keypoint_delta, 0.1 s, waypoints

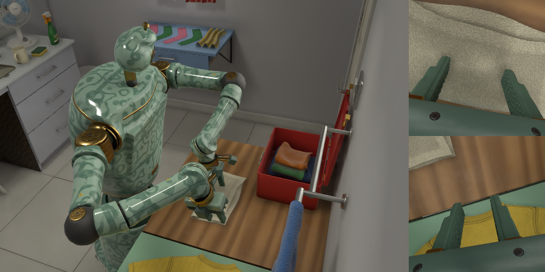R 1 874 724, 28 95 17, 90 -20 -39, 34. L 13 989 947, 22 97 -8, -37 0 -93, 67. Base. Camera 1026, -2 61 79, 100 4 0

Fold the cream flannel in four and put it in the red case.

R500500500 L500513499500500500498500501 B500500500
